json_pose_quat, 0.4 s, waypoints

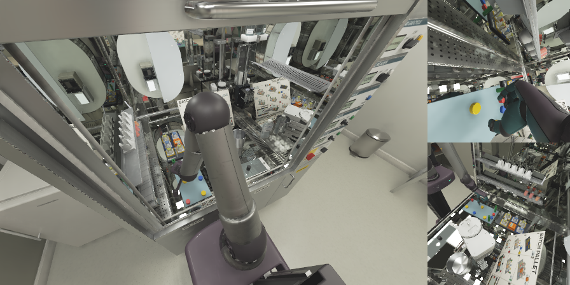R 489 94 75, 27 -32 -91, 78 63 0, 29, tips 15 16 124, 15 78 126, 6 43 74, -10 40 66, -21 39 60. Base. Camera 15 120 784, 63 -29 -72, -42 -91 0
{"arm": {"position": [0.489, 0.094, 0.075], "rotation": [0.195, 0.420, 0.882, -0.091], "gripper": 0.029, "thumb": [0.015, 0.016, 0.124], "index": [0.015, 0.078, 0.126], "middle": [0.006, 0.043, 0.074], "ring": [-0.010, 0.040, 0.066], "little": [-0.021, 0.039, 0.060]}, "base": [0.000, 0.000, 0.000]}

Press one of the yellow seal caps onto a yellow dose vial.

{"arm": {"position": [0.473, 0.096, 0.053], "rotation": [0.200, 0.412, 0.884, -0.093], "gripper": 0.030, "index": [0.015, 0.078, 0.125], "middle": [0.007, 0.043, 0.074], "ring": [-0.010, 0.040, 0.065]}}
